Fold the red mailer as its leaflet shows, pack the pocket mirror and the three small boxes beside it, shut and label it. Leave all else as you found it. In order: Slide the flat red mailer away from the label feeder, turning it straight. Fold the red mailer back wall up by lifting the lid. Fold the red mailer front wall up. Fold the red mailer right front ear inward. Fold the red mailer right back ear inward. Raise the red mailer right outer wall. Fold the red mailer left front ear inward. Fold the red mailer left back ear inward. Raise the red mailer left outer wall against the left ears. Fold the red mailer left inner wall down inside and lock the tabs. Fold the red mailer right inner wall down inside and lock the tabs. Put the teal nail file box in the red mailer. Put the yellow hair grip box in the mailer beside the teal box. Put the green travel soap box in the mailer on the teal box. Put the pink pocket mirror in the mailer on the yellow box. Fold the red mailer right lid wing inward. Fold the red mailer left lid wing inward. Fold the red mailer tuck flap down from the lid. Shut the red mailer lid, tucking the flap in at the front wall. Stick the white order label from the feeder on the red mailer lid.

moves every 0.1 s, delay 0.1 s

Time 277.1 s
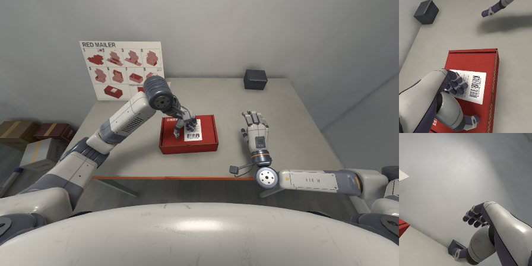C556 R547608335493540591496409540060t515509624i521584626m504584625r487585622l472587610e629585266 L485616329484596478431473432056t515491624i521416625m505424625r487415622l473414609e408601295 E500556

L499509483e493501494
L498513490
L498512495
L497511497
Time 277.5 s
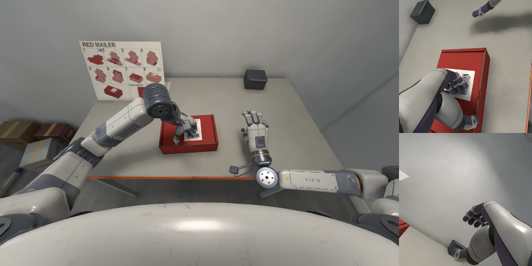C556 R547608335493540591496408540060t515509624i521584626m504584625r487585622l472587610e629585267 L485617322484596478432473432059t515491624i521416625m504417625r487415622l473414609e405600294 E500556

L497509497m500498501
R500501501 L498506498m500497501
L500499500i501500501
L501491502
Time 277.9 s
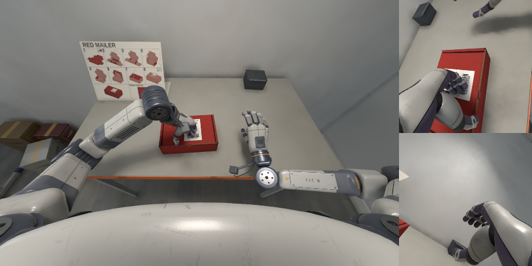C556 R547608336493540591496408540060t515509624i521584626m504584625r487585622l472587610e629585267 L485617322485597479431475432060t515491624i520415625m504417624r487415622l473414609e404600293 E500556

L497482504m500498501
L490475506e494480511
L474477512m500501500e476473503
L459483519e465474492
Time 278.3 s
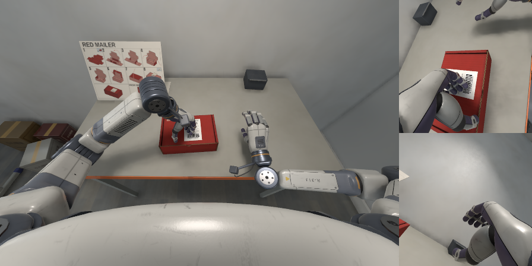C556 R547608335493540591496408540060t515509624i521584626m504584625r487585622l472587610e629585267 L483611322484596477431473433061t515491624i521416626m504414626r487415622l473414609e404596296 E500556

L449488521
L446490518
L445493514
L444494512
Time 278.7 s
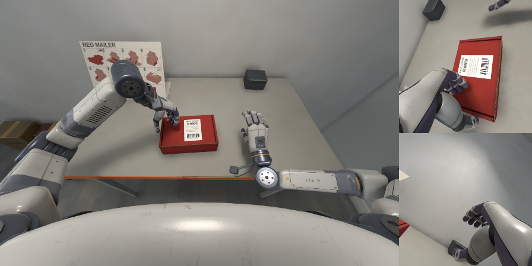C556 R547608335493540591496408540060t515509624i521584626m504584625r487585622l472587610e629585267 L465605330484596477431472433060t515491624i521416626m504415626r487415622l473414609e390588291 E500556

L444495511
L443496511
L448497509
L455496508
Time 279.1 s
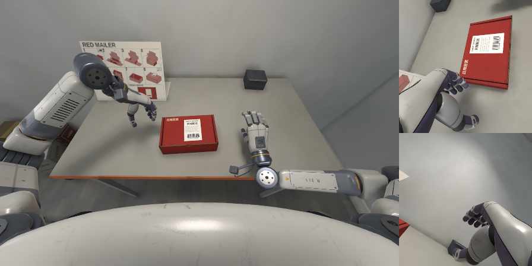C556 R547608335493540591496408540060t515509624i521584626m504584625r487585622l472587610e629585267 L442603334484596477431472433060t515491624i521416626m504415626r487415622l473414609e378582279 E500556

L473497505
L489499502
hold
hold
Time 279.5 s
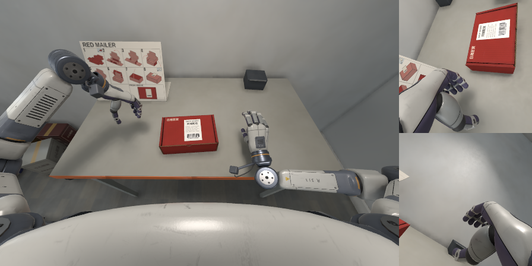C556 R547608336493540591496408540060t515509624i521584626m504584625r487585622l472587610e629585267 L430602336484596477431473433060t515491624i521416626m504415626r487415622l473414609e373578273 E500556

hold
hold
hold
R500499499
R500499498
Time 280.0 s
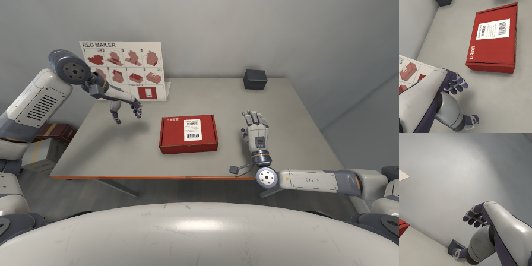C556 R547608335493540591496408540060t515509624i521584626m504584625r487585622l472587610e629585267 L430602336484596477432472433060t515491624i521416626m504415626r487415622l473414609e373578273 E500556

R500499498
hold
hold
hold
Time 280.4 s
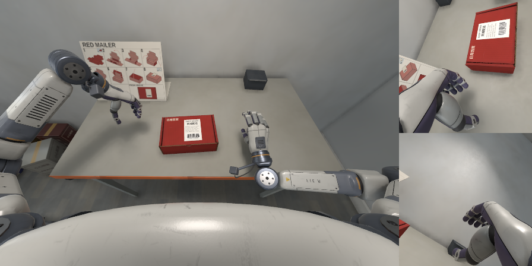C556 R547608335493540591496408540060t515509624i521584626m504584625r487585622l472587610e629585267 L430602336484596477432472433060t515491624i521416626m504415626r487415622l473414609e373578273 E500556

hold
hold
hold
hold
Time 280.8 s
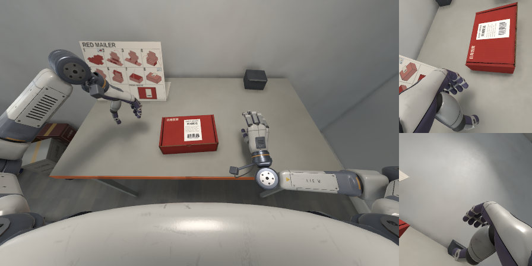C556 R547608335493540591496408540060t515509624i521584626m504584625r487585622l472587610e629585267 L430602336484596477432472433060t515491624i521416626m504415626r487415622l473414609e373578273 E500556

hold
hold
hold
hold
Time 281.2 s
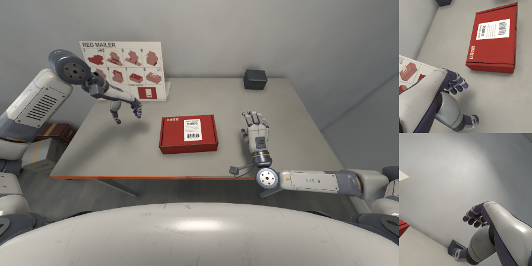C556 R547608335493540591496408540060t515509624i521584626m504584625r487585622l472587610e629585267 L430602336484596477432472433060t515491624i521416626m504415626r487415622l473414609e373578273 E500556

done
